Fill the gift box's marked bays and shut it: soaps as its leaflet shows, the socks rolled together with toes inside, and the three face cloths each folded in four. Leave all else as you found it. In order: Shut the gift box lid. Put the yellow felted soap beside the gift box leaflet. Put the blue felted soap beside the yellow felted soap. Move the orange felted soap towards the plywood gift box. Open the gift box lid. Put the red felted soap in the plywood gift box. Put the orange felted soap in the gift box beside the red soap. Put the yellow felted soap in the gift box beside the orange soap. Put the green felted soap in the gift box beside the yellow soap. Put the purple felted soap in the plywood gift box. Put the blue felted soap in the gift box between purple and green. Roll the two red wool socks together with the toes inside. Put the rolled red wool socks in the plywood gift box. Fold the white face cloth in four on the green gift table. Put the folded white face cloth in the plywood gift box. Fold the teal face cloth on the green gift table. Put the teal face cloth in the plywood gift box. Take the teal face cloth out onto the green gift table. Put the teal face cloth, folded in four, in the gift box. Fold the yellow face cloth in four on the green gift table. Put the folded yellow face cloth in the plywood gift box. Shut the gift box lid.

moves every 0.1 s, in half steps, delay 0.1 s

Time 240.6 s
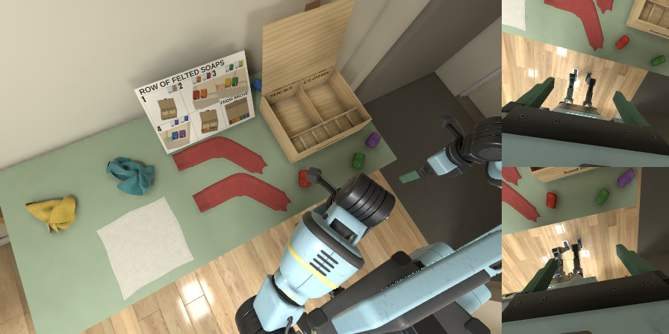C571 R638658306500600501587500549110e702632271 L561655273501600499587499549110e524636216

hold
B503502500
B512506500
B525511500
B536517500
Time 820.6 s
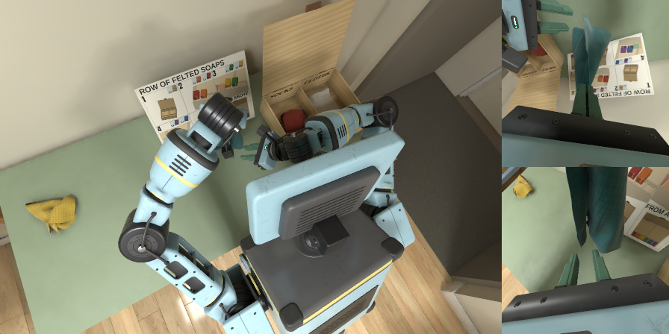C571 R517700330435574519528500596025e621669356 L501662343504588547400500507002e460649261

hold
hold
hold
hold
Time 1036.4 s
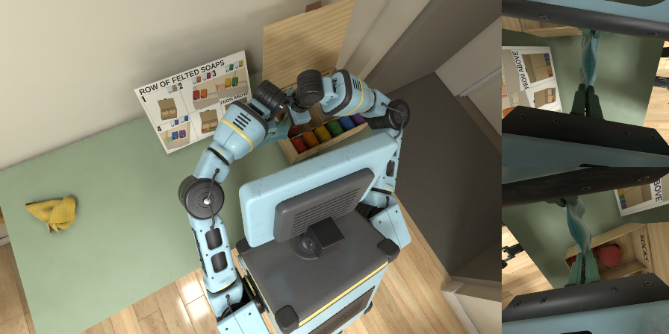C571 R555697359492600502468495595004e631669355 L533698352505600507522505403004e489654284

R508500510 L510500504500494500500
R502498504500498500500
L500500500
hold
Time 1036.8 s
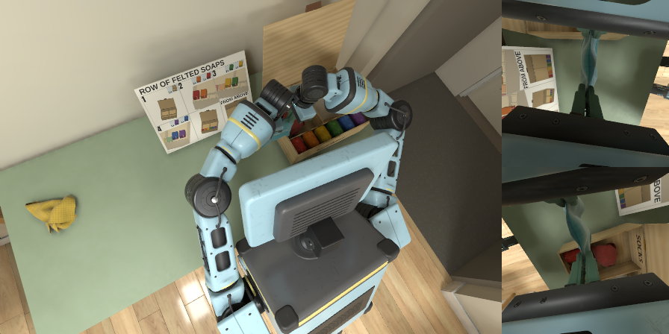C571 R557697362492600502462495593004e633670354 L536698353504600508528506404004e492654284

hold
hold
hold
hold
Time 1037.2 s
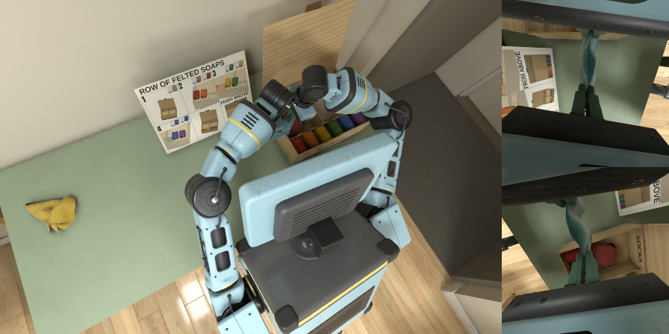C571 R557696362492600502462495592004e633670354 L536698353504600508528506404004e492654284

hold
hold
hold
hold
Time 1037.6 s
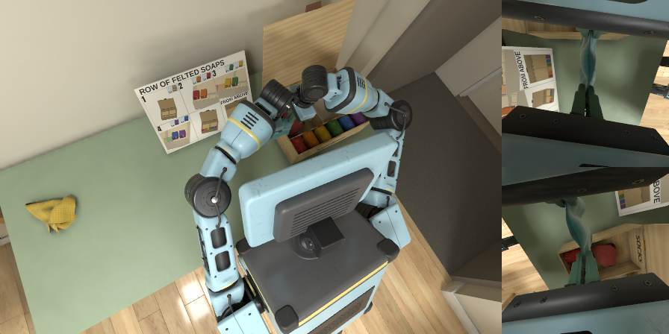C571 R557696362492600502462495592004e633670354 L536698353504600508528506404004e492654284

hold
hold
hold
hold
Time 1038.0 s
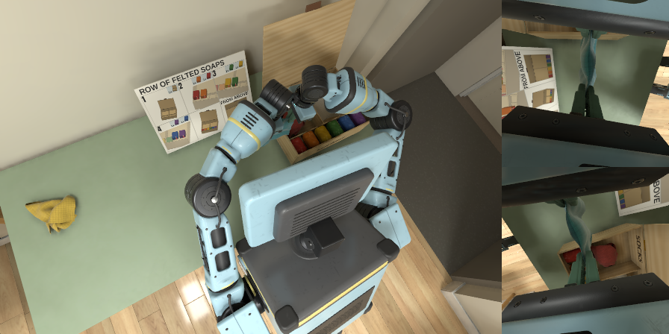C571 R557696362492600502462495592004e633670354 L536698353504600508528506404004e492654284

hold
hold
hold
hold
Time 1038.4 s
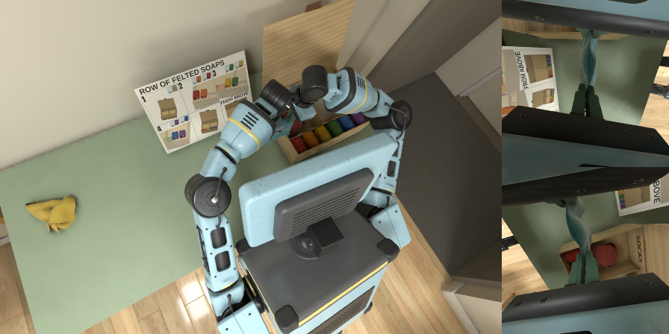C571 R557696362492600502462495592004e633670354 L536698353504600508528506404004e492654284

hold
hold
B500498500
B501495500
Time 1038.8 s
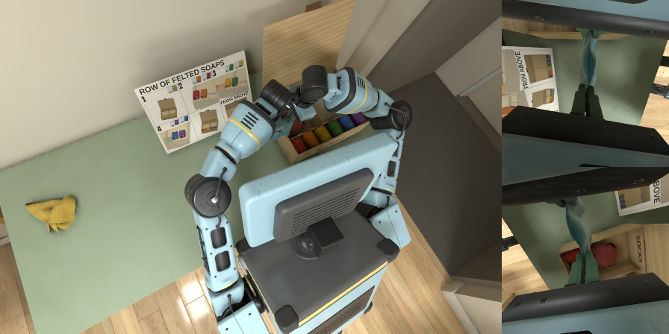C571 R557696362492600502462495592004e633670354 L536698353504600508528506404004e492654284

B502491500
B503487500
B503484500
B503481500
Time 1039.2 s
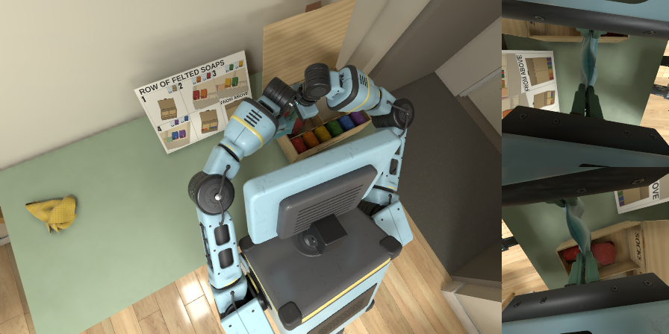C571 R560696364492600502462495592004e636670357 L539698355505600508528506404004e495654287

B504478500
B505475500
B505473499
B506471499
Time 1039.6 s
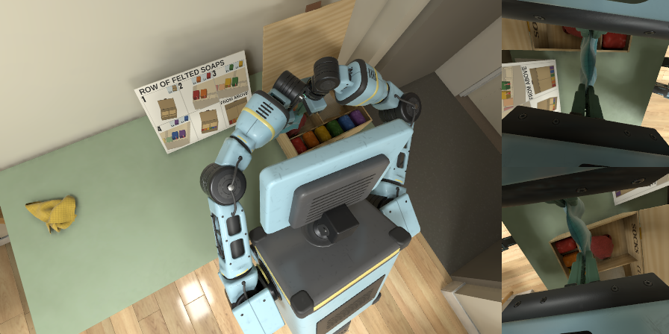C571 R567696370492600502462495592004e644670363 L547698361505600508528506404004e502654293

B506468500
B506466500
B507465500
B507464500
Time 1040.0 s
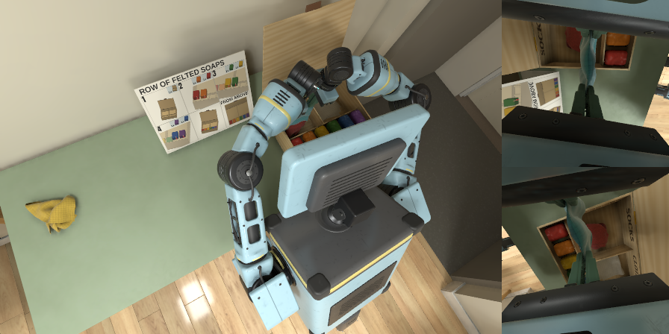C571 R579696380492600502462495593004e655670372 L558698371505600508527506404004e513654302

B507463500
B507462499
B507462499
B507462500
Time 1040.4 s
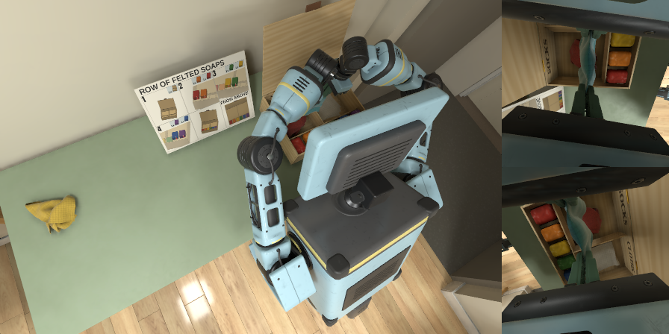C571 R592696391492600502462495593004e668670383 L571698381505600508527506404004e526654313

B507463500
B507464500
B507464500
B507466500
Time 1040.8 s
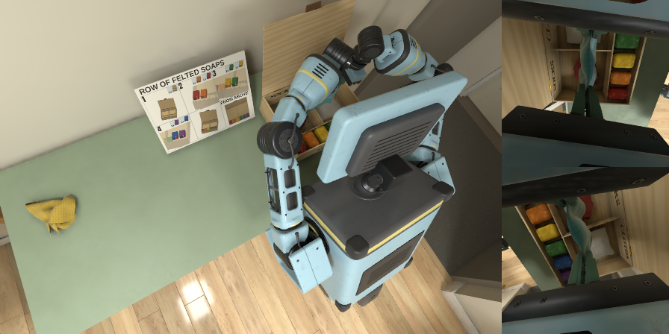C571 R603696400492600502463495593004e681670394 L582698391504600508527506404004e539654324

B506468499
B506470499
R499500498 B505473500
B505475500
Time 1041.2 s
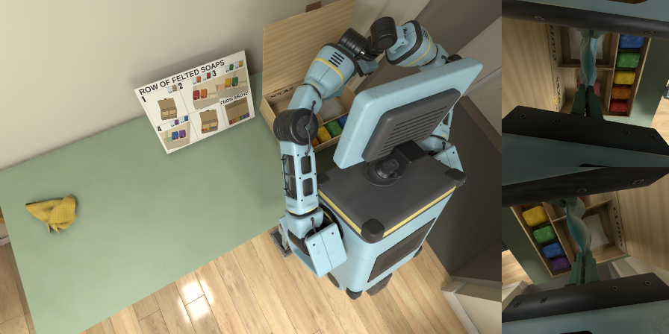C571 R616696411492600502463495593004e692670403 L595698402504600508527506404004e551654334

B504478500
B504481500
B503484500
B502487500
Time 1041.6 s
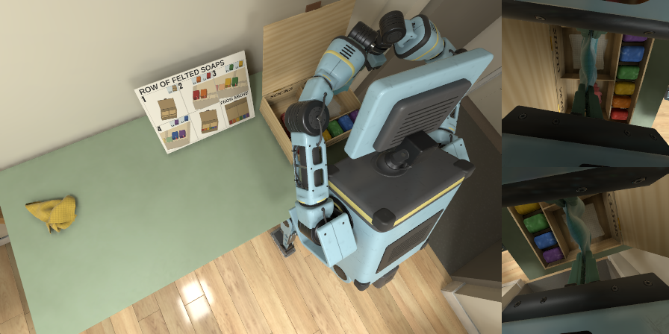C571 R624697418492600502463495593004e700670410 L603698409504600508527506404004e558654341

B502491500
B501494500
hold
hold
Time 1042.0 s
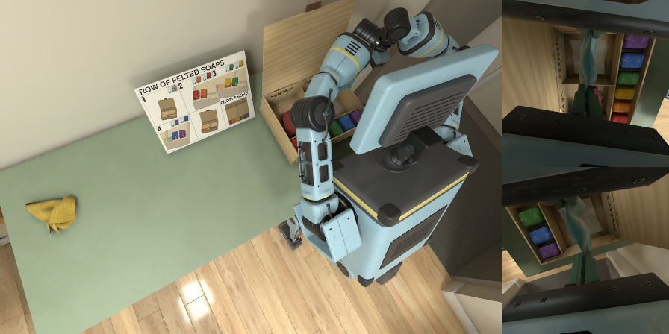C571 R628697421492600502463495593004e704670413 L607698412504600508527506404004e562654343

hold
hold
hold
hold
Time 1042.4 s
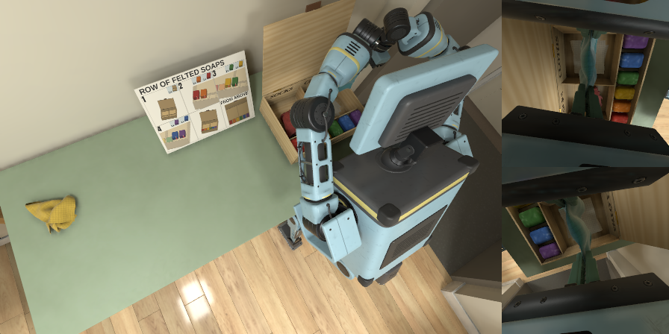C571 R628697420492600502463495593004e704670413 L607698411505600508527506404004e562654343

hold
hold
hold
R494506507503500501500 L494506507503500501500
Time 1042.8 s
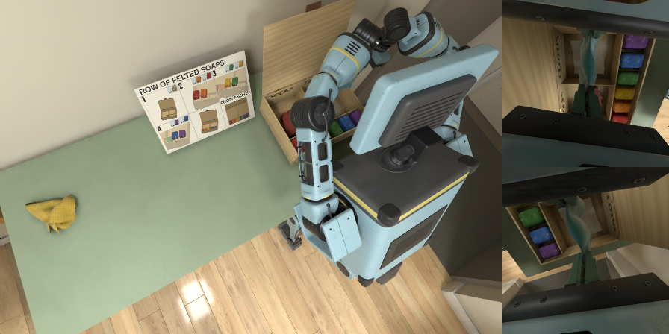C571 R628697421492600502463495593004e704670413 L607698411505600508527506404004e562654343

R488514514505500502500 L488512514
R482520519505500502500 L482520519505500502500
R479524522505498502500 L480524524508500503500
R480528524508498503500 L480526524508500503500
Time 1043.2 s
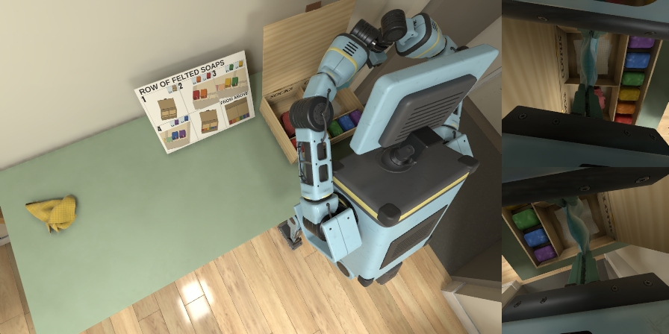C571 R626698423491599504463493593004e703671413 L605700413504599509527508404004e561655344

R481530523510500504500 L480528524508498503500
R484530520510500504500 L481530523508498503500
R484530520508500503500 L484530520508500503500
R486532519508500503500 L486532519508500503500
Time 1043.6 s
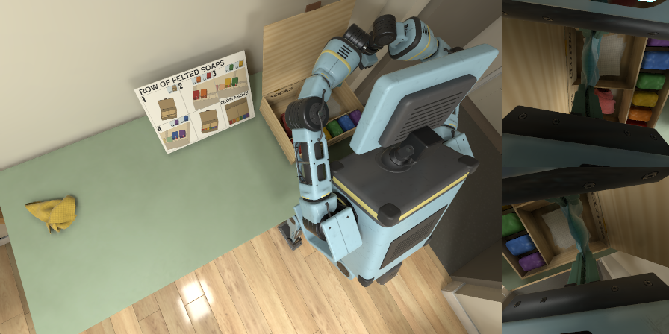C571 R621705428488599511463485592004e701674414 L600707419501599516527515405004e559658345

R488536518508500503500 L487534521508500503500
R492536516508500503500 L490534517508500503500
R494536516506500504500e507510501 L491536515508500503500
R493536514506500504500 L493538514505500502500
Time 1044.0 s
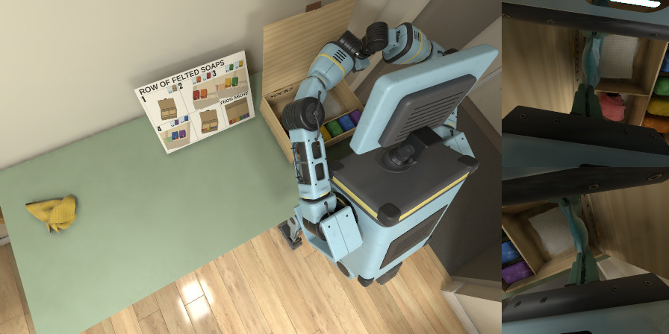C571 R619712432486598516463480591004e701678415 L598714423499598521527520406004e557661346

R492536512505500502500 L493536514505500502500
R494538511505500502500 L494538511505500502500
R497536508 L495538509
R498528505 L498528505503500501500
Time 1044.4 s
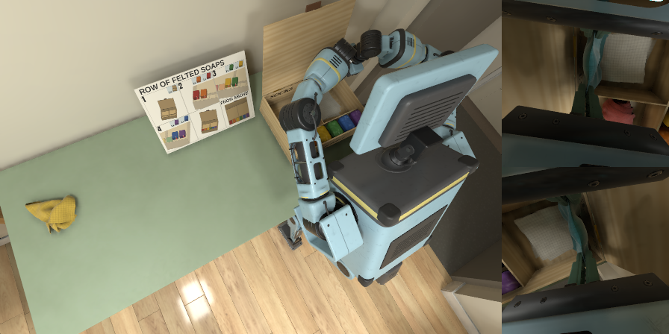C571 R617720435484597520464476590004e701681416 L596722426497597525526525407004e556665347

R499520503 L499520503
R500510500 L498510501
hold
R500500500
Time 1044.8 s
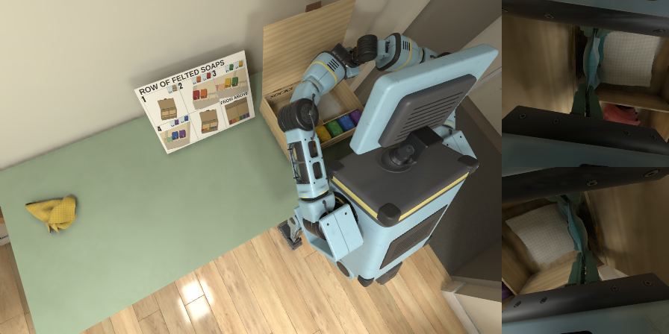C571 R617726436484596521464474590004e702684416 L596728427497596527526527407004e555667348

hold
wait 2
R503502492 L504502494
R507504486 L507504486
R511506480 L511506480
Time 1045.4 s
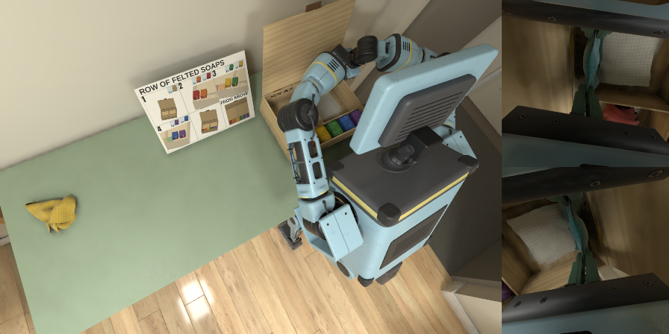C571 R617726435484596521464474590004e702684416 L596728426497596527526527407004e555667348

R513508475 L513508475
R515508474499500498500 L514508472497500499500
R517506473497500499500 L514506472
R517508473497500499500 L515508474497500499500
